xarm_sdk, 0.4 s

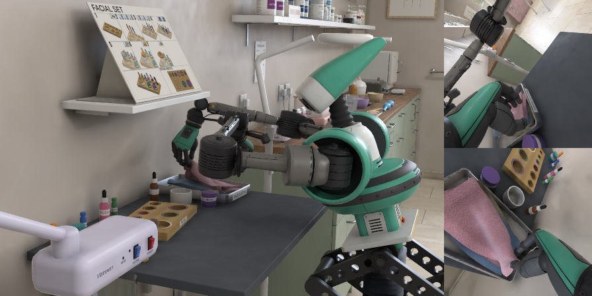R 706 -236 878, 17 -42 -89, 22 90 -38, 3, tips 15 35 125, 21 52 126, 4 53 126, -12 47 122, -27 49 109. L 467 -107 901, 30 -9 -95, 11 99 -6, 30, tips 15 -24 125, 21 -70 126, 4 -69 126, -13 -70 122, -28 -72 109. Base. Camera -192 1761 1343, 35 -92 -18, -93 -36 2
right.set_servo_cartesian([706.3, -235.8, 877.5, -157.1, 14.3, 172.0])
right.set_gripper_position(24)
right.move_thumb(15.2, 34.7, 125.2)
right.move_index(21.3, 51.8, 126.0)
right.move_middle(4.0, 52.8, 126.1)
right.move_ring(-12.3, 46.8, 121.6)
right.move_little(-27.4, 48.6, 109.4)
left.set_servo_cartesian([466.7, -106.5, 901.4, -176.3, 17.7, 175.0])
left.set_gripper_position(270)
left.move_thumb(14.8, -23.9, 124.6)
left.move_index(20.9, -69.6, 125.7)
left.move_middle(4.4, -69.1, 125.6)
left.move_ring(-12.8, -69.5, 121.5)
left.move_little(-27.7, -71.5, 109.2)
base.move(0.0, 0.0, 0.0)

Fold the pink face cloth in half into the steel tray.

right.set_servo_cartesian([706.7, -236.2, 864.6, -157.0, 14.3, 172.0])
right.set_gripper_position(0)
right.move_thumb(19.2, 71.0, 108.2)
right.move_index(19.0, 31.3, 116.2)
right.move_middle(4.4, 42.2, 120.6)
right.move_ring(-12.3, 47.3, 121.6)
right.move_little(-27.9, 49.4, 109.4)
left.set_servo_cartesian([466.7, -106.6, 901.4, -176.3, 17.7, 175.0])
left.move_thumb(14.9, -23.5, 123.8)
left.move_middle(4.4, -69.0, 125.7)
left.move_ring(-12.7, -69.3, 121.5)
left.move_little(-27.6, -71.2, 109.2)
base.move(-0.1, 0.2, 0.0)
